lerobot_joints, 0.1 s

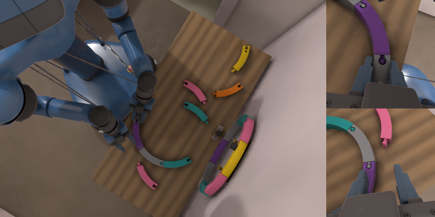R joints -28 -25 135 -28 -78 42, 391 -167 83, 64 -19 -74, -28 -96 0, 47. L joints -29 -16 118 29 -71 -45, 350 -50 26, 21 -63 -74, -95 -31 -1, 30. Torso joints 657. Base. Camera 461 -7 1462, -3 4 -100, 79 61 0
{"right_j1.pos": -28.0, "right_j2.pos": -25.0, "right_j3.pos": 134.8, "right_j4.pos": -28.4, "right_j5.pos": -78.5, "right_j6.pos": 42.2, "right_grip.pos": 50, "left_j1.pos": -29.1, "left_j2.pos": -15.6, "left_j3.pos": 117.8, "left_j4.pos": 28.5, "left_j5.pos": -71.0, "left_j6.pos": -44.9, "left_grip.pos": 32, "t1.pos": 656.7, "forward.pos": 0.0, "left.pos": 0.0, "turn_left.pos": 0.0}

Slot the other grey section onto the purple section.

{"right_j1.pos": -27.7, "right_j2.pos": -24.8, "right_j3.pos": 134.8, "right_j4.pos": -28.1, "right_j5.pos": -78.6, "right_j6.pos": 41.9, "right_grip.pos": 50, "left_j1.pos": -29.9, "left_j2.pos": -15.2, "left_j3.pos": 115.5, "left_j4.pos": 27.0, "left_j5.pos": -70.2, "left_j6.pos": -44.7, "left_grip.pos": 0, "t1.pos": 656.1, "forward.pos": 0.1, "left.pos": 0.2, "turn_left.pos": 0.0}
